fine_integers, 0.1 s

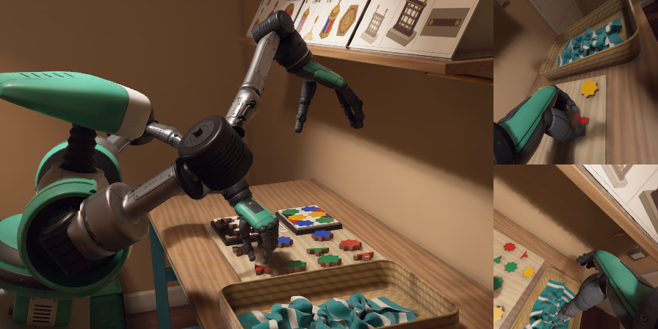R 585 -76 388, 0 0 -100, 100 0 0, 96, tips 15 -12 123, 21 106 124, 4 106 125, -13 107 122, -28 104 102. L 468 107 54, 1 0 -100, -59 81 -1, 14, tips 15 -27 124, 15 -67 125, 7 -44 74, -10 -40 66, -21 -39 59. Base. Camera 148 -1398 636, 19 95 -23, 98 -21 -6
58485,-7607,38773,-22197,-22216,30,9600,1493,-1203,12306,2112,10564,12424,394,10632,12532,-1255,10668,12163,-2815,10436,10223,46816,10710,5407,-9764,29758,-37,1389,1503,-2668,12418,1485,-6742,12492,668,-4373,7385,-984,-4042,6610,-2148,-3947,5935,0,0,0

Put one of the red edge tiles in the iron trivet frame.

58501,-7623,38758,-22196,-22213,31,9600,1492,-1200,12307,2112,10562,12425,393,10631,12533,-1256,10666,12164,-2815,10434,10224,46858,10758,5176,-9852,29739,-39,1341,1501,-2602,12417,1469,-6703,12488,662,-4385,7408,-986,-4046,6625,-2075,-3956,5944,17,-3,1
